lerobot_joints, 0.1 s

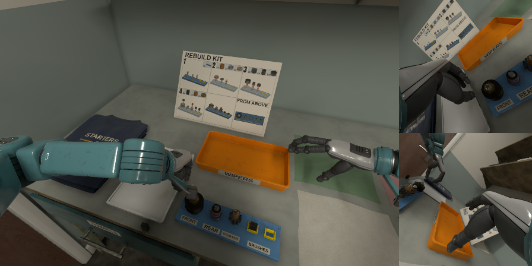R joints 109 34 -143 72 -143 -51 -127, 574 -133 139, 12 56 -82, 18 80 58, 96, tips 15 -12 123, 21 106 124, 4 106 125. L joints 62 50 -69 138 32 -95 79, 420 175 110, 0 -1 -100, -100 -5 0, 21, tips 15 -28 124, 21 -65 125, 4 -65 125. Torso joints 282. Base. Head 20 41. Camera 157 29 545, 71 26 -66, 34 -94 0
{"right_j1.pos": 108.9, "right_j2.pos": 34.0, "right_j3.pos": -142.6, "right_j4.pos": 72.0, "right_j5.pos": -143.0, "right_j6.pos": -51.4, "right_j7.pos": -126.7, "right_grip.pos": 100, "right_thumb_x.pos": 15.1, "right_thumb_y.pos": -12.0, "right_thumb_z.pos": 123.1, "right_index_x.pos": 21.2, "right_index_y.pos": 105.7, "right_index_z.pos": 124.2, "right_middle_x.pos": 4.1, "right_middle_y.pos": 106.3, "right_middle_z.pos": 125.3, "left_j1.pos": 62.1, "left_j2.pos": 50.2, "left_j3.pos": -69.3, "left_j4.pos": 138.5, "left_j5.pos": 31.8, "left_j6.pos": -95.4, "left_j7.pos": 79.4, "left_grip.pos": 22, "left_thumb_x.pos": 15.2, "left_thumb_y.pos": -28.4, "left_thumb_z.pos": 124.2, "left_index_x.pos": 20.7, "left_index_y.pos": -64.8, "left_index_z.pos": 125.4, "left_middle_x.pos": 3.5, "left_middle_y.pos": -64.7, "left_middle_z.pos": 125.1, "t1.pos": 282.4, "forward.pos": 0.0, "left.pos": 0.0, "turn_left.pos": 0.0, "pan.pos": 20.2, "tilt.pos": 41.2}

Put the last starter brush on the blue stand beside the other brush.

{"right_j1.pos": 109.0, "right_j2.pos": 34.0, "right_j3.pos": -142.6, "right_j4.pos": 72.1, "right_j5.pos": -143.0, "right_j6.pos": -51.3, "right_j7.pos": -126.7, "right_grip.pos": 100, "right_thumb_x.pos": 15.0, "right_thumb_y.pos": -12.0, "right_thumb_z.pos": 123.1, "right_index_x.pos": 21.2, "right_index_y.pos": 105.6, "right_index_z.pos": 124.3, "right_middle_x.pos": 4.0, "right_middle_y.pos": 106.3, "right_middle_z.pos": 125.3, "left_j1.pos": 56.7, "left_j2.pos": 59.1, "left_j3.pos": -67.0, "left_j4.pos": 139.9, "left_j5.pos": 30.4, "left_j6.pos": -87.9, "left_j7.pos": 76.7, "left_grip.pos": 22, "left_thumb_x.pos": 15.2, "left_thumb_y.pos": -29.1, "left_thumb_z.pos": 124.2, "left_index_x.pos": 20.7, "left_index_y.pos": -64.9, "left_index_z.pos": 125.4, "left_middle_x.pos": 3.6, "left_middle_y.pos": -64.7, "left_middle_z.pos": 125.0, "t1.pos": 282.3, "forward.pos": -0.2, "left.pos": 0.0, "turn_left.pos": 0.0, "pan.pos": 20.2, "tilt.pos": 41.2}
